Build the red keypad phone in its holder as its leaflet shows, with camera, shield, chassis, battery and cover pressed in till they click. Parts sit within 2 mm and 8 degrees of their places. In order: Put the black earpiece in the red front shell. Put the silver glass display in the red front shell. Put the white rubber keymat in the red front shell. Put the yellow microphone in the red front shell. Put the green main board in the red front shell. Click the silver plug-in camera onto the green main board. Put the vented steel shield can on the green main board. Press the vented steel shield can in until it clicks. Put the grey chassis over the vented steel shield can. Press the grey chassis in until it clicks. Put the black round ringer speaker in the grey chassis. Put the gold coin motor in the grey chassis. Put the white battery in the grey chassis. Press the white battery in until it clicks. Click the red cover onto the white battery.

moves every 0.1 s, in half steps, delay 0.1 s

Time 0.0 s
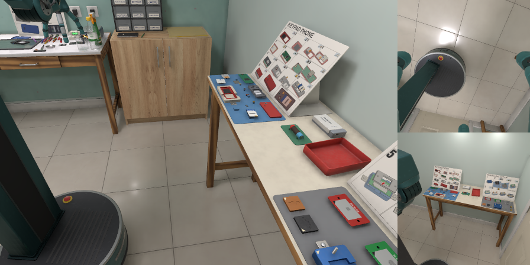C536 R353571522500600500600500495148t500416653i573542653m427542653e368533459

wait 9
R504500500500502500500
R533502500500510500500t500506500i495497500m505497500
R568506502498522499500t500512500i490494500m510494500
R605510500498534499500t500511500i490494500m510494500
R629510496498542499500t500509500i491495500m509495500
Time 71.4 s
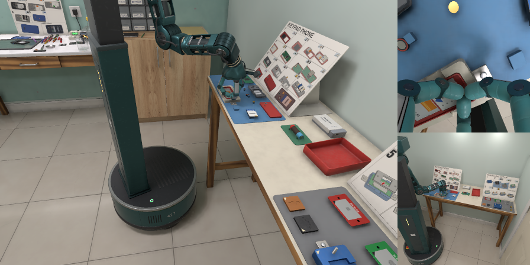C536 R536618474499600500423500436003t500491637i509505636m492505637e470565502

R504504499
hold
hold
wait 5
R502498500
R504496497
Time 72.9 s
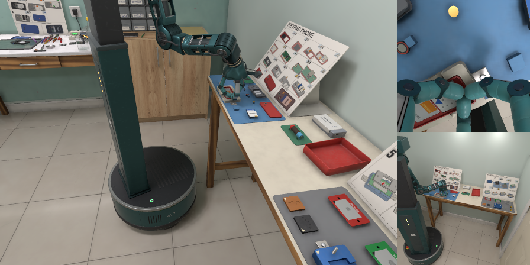C536 R537619474499600500423500437003t500491637i509505636m492505637e470565501

hold
R500500500
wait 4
Ri500499500m501500500
Rt500500501
Rt500499500i501501500m499501500
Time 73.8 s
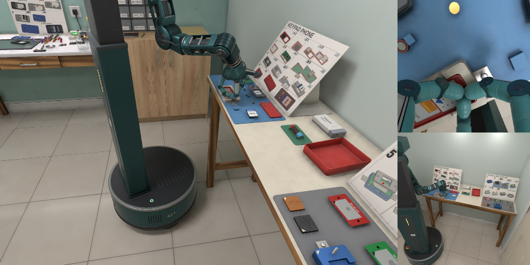C536 R537619474499600500423500436003t500491637i509505637m492505637e470565502

Rt500498500i502501500m498501500
Rt500496500i503502500m496502500
Rt500493500i506503500m494504500
hold
Rt500496499i503502500
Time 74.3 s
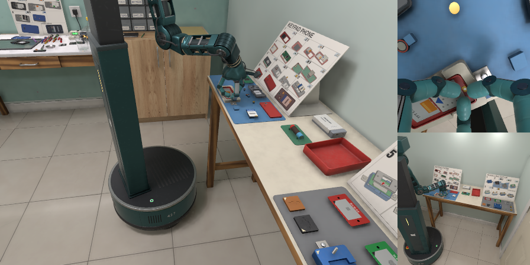C536 R537619474499600500423500436013t500485637i513508636m487507637e470565502

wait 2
R500498500
R500494500
R500494500
R500496500
hold
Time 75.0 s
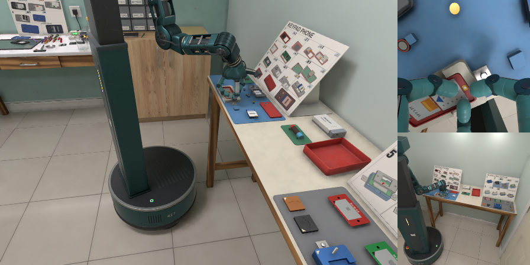C536 R537618474499600500423500436018t500483636i515509636m485509637e470565502

hold
hold
R509474517t500495500i505503500m495503499
R518454540500498500500t500492500i507504500m493504499
R533460570m493504500
R541484593500498500500
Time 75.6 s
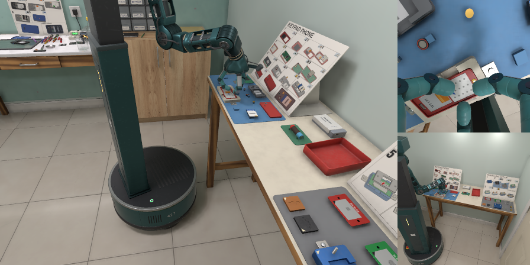C536 R539612479500600500423500436029t500477636i520511636m480511636e470565503

R548496604i502501500
R549500606
R548500604502498500500
R548500604
R548500604502498498500
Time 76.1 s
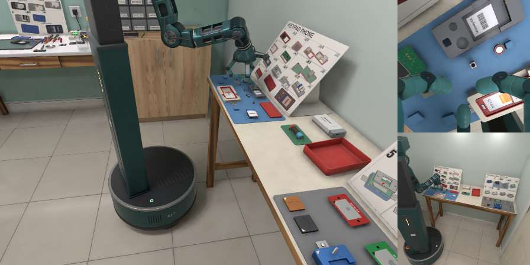C536 R552611506499600500424499435035t500474636i522513637m478513637e474564508

R548502602
R539510583500498498500
R528516560
R513514532
hold
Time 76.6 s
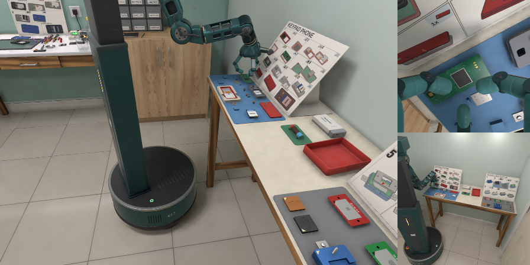C536 R562613527499600499425499434035t500474636i522513637m478513637e482562514

hold
R500500498
hold
hold
R500518500
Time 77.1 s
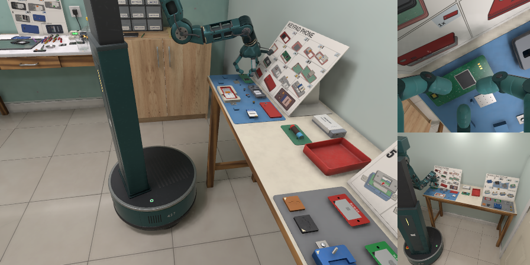C536 R562614527500600500425500434035t500474636i522513637m478513637e483562514

R502534498500498500500
R500534498
R502522498
R500516500
R500512500
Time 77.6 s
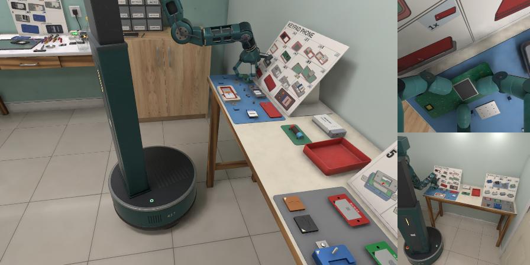C536 R562620527500600500426500433035t500474636i522513637m478513637e483562514

R498508500
hold
Rt500499501
hold
hold
Rt500505501i496498501m504498501
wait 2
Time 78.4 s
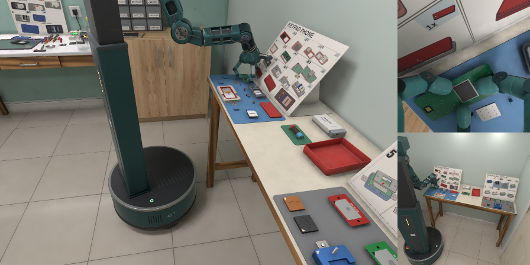C536 R562621527500600500426500433033t500475636i522513636m478513636e483562514

R498508500t500498500i496498500m499500500
Ri495497500
Rt500499500i499500500m501500500
Rt500502499i497498498m504498499
Rt500505498i495497497m507496497
Rt500504498
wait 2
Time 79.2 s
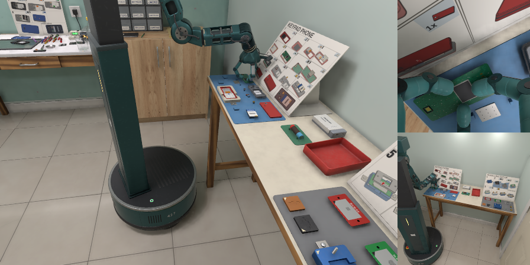C536 R562621527500600500426500433029t500477636i517510636m479512636e483562514

R498498502
R496488499
R490470485
R478460465500502500500
R463468443
R452486426
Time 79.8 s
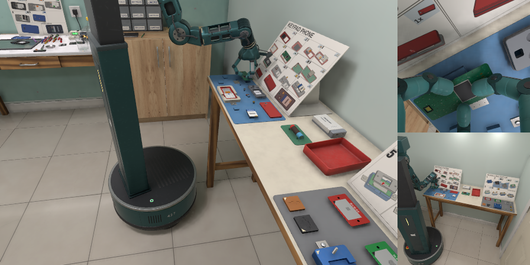C536 R559615522500600500425500434028t500477636i517510636m479512637e481563513

R447498417
R447500417500502500500
R447502417
R447502417
R447500417498502502500
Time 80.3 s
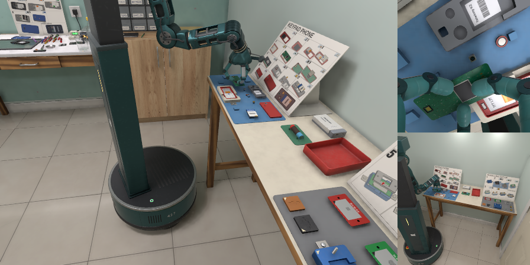C536 R545614502501600500424501435028t500477636i517510636m479512637e470566509

R449502419
R459512433
R470520452
R484520476500502500500
R495514491
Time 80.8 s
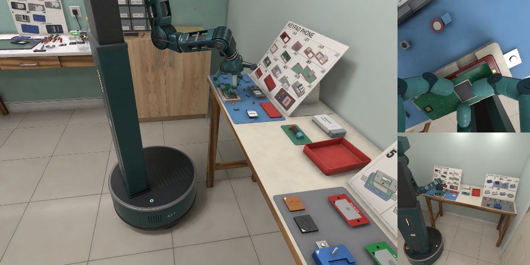C536 R534616485500600500424500435028t500477636i517510636m479512637e465566507

R500508500
hold
hold
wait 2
R500498500500496502500
R502500498501496504500
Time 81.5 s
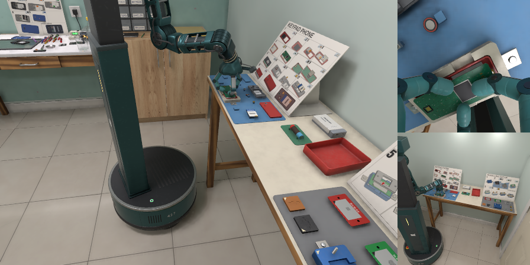C536 R534618485501600500423500436028t500477636i517510636m479512637e464566507

R505502495
R505504495500504502500
R504502497
R502502500
hold
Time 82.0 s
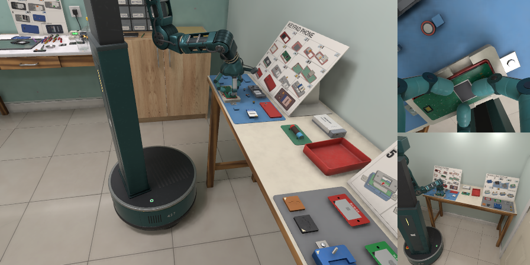C536 R535618484498600501423499436028t500477636i517510636m479512637e466566506

hold
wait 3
R500502500
hold
R500502500
hold
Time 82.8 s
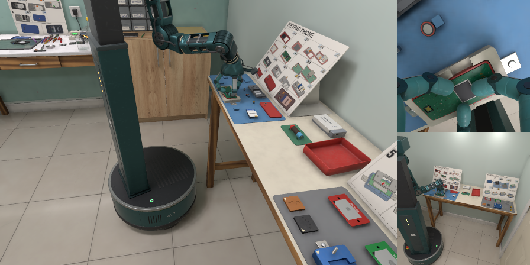C536 R535619484498600500423499436028t500477636i517510636m479512637e466566506

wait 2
Rt500502499i497498498m504498498
Rt500501500i499500500m501500500
Rt500499500i501501500m499501500
Rt500498500i502501500m498501500
Rt500497500
Rt500499500i504502500m499500500
hold
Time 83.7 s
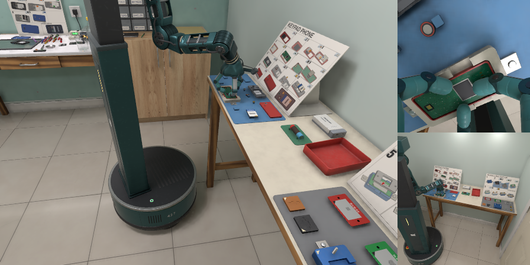C536 R535619484498600500423499436032t500474636i519511637m478513637e466566506

hold
R500498500
R500494500
R500494500
R500496500
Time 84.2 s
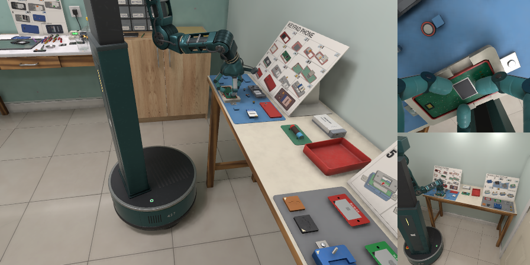C536 R535618484498600500423499436034t500475636i522513637m477513637e466566506

hold
hold
hold
R511482508500486498500t500506500i496497500m505497500
R523466517500472498500m509495500
R541468530500464498500i496497500m505497500
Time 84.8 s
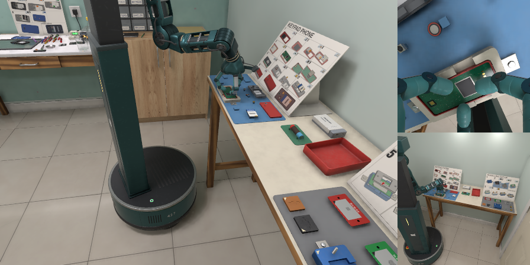C536 R537616485499600500427500431030t500478636i520512637m480512637e467566506

R555482540500464500500t500503500i495497500m505497500
R564492547500464500500t500503500
R562498547502464500500t500503500i496498500
R551504539502464498500t500501499i497498498m503498498
R539506528502468498500t500506496i490494493m511494493
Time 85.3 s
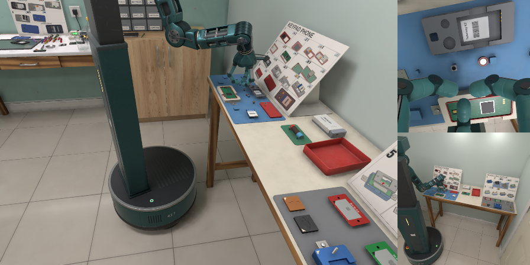C536 R551612495500600500453500412016t500483636i514508637m486508637e480562503

R521504515502480498500t500501500i498499499m502499499
R507500505500492500500t500505498i493496496m506496496
R500500500500498500500t500498503i505503504m495503504
hold
Rm495503503
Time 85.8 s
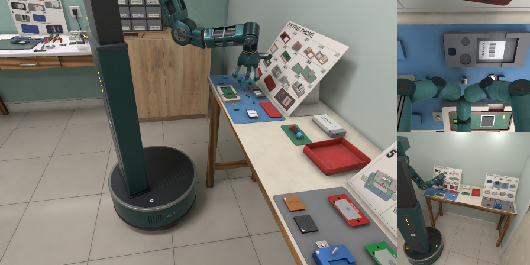C536 R555613498500600500465500406007t500486635i510506634m491505634e486560503

Rt500499500
R500502500
R500518500
R500532500500498500500
R500534498
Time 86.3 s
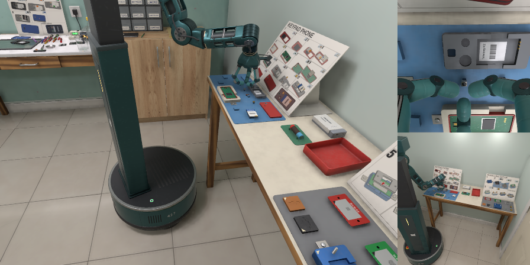C536 R555615498500600500465500406014t500485636i513508637m487508636e486560503

R502524498
R500514500
hold
hold
hold
Rt500505500i496497500m504498500
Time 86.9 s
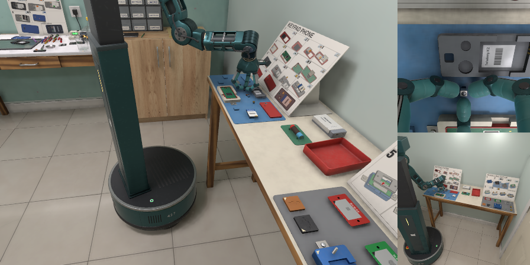C536 R555620498500600500465500406014t500485636i513508637m487508636e486560502

hold
Rt500505500i495497500m504497500
Rt500504500i495497500m504497500
Rt500499500i499500500m504497500
Rt500501499i497498498m502499498
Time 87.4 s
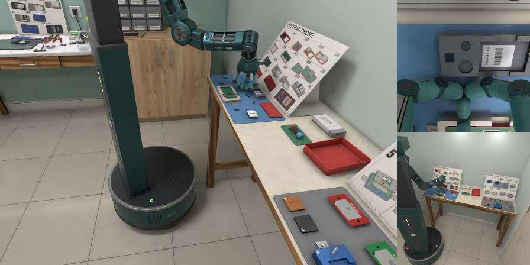C536 R555620498501600500465501406005t500490637i509505638m491505637e486560502

Rt500503497i495497495m504497495
hold
Rt500503498i496498496m503498497
Ri496498497m503498498
hold
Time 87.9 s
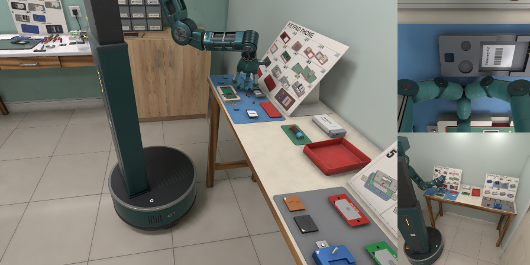C536 R555620498500600500465500406005t500489636i510506637m491505636e486560502

hold
R500492500
R496482501
R480468499
R455462499
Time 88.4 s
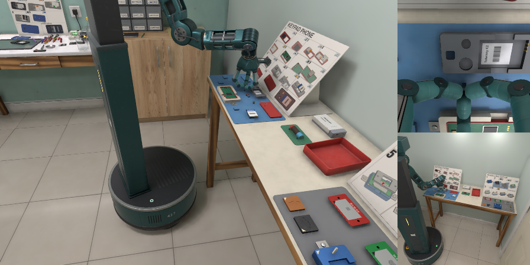C536 R554617498500600500465500406005t500489636i510506637m491505636e486560503

R427472497i495497497
R409492500t500504497i495497496m504498497
R417512501i494497496
R439522499
R469522499
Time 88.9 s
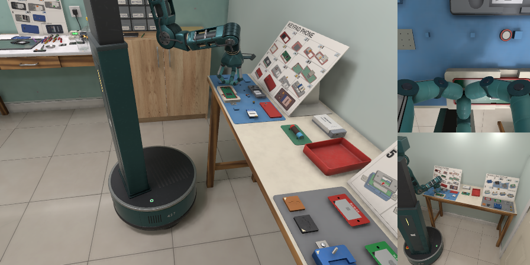C536 R536614498501600500465501406005t500489636i509505637m491505636e471565506

R490516500
R500508500
hold
hold
hold
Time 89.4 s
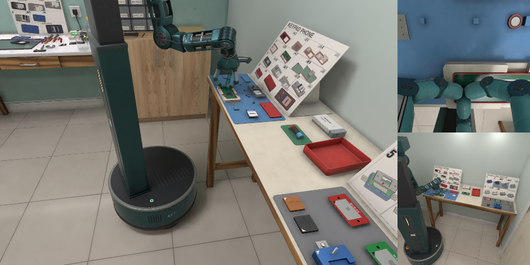C536 R533617498500600500465500406005t500489636i509505637m491505636e467566508

hold
hold
R500502500
R498504500
R494506503
hold
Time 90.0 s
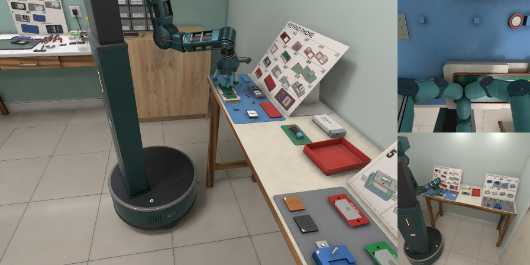C536 R533618498500600500465500406005t500489636i509505637m491505636e467566508

hold
hold
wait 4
R500502500
R500506500t500505496i494497496m504498498
R500508500
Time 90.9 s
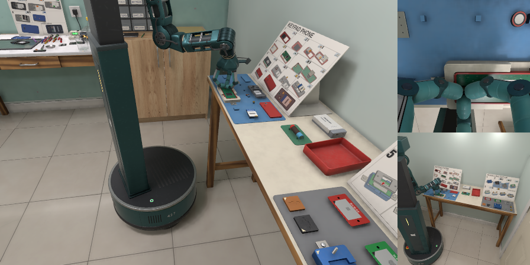C536 R533618498500600500465500406005t500489636i509505637m491505636e466566508

R500508500
R500510500
R500512500
R500512500
hold
